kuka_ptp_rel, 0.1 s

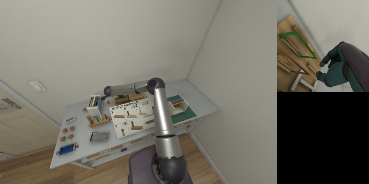R joints 2 66 59 78 75 -75 -120, 646 199 198, 3 -52 -85, 99 13 -4, 4, tips 15 33 124, 16 61 126, 6 43 74, -10 40 66, -21 39 60. Torso joints 810. Base. Camera 24 143 857, 70 -11 -71, -15 -99 0

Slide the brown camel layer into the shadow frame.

PTP_REL {A1 -0.31, A2 0.79, A3 -0.65, A4 -0.15, A5 -0.55, A6 0.46, A7 0.72}
GRIP(4.2)
